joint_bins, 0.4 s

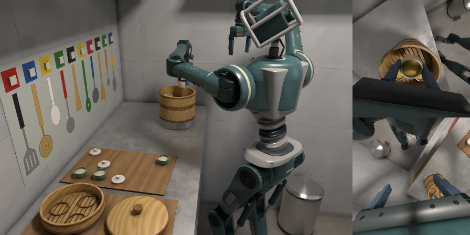R joints 146 30 -95 107 -37 97 -101, 277 -79 451, 0 0 -100, 0 100 0, 110. L joints 95 8 -84 57 -89 98 -34, 567 44 240, 0 0 -100, -99 -11 0, 53. Torso joints 450. Base. Camera -636 999 711, 73 -55 -41, -60 -80 1

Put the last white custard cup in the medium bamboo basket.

128 128 128 128 128 128 128 255 124 129 126 130 126 124 128 106 128 128 128 128
